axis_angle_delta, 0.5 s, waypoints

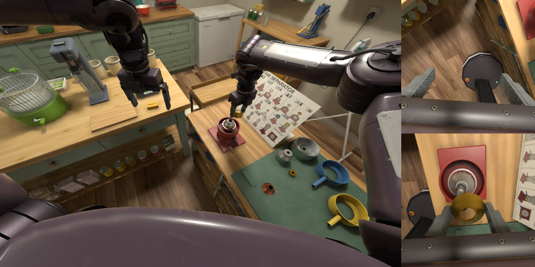R 610 -113 227, 0 0 -100, 57 -82 0, 56. L 462 223 373, 0 0 -100, 0 -100 0, 110. Base. Camera 130 10 691, 58 7 -81, 12 -99 0

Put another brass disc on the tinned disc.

right position: 1.1 2.4 -0.1; rotation: 0.61 -0.74 0.27 0.5; gripper: 4.6
left position: 0.0 0.0 0.0
base: 0.0 0.0 0.0
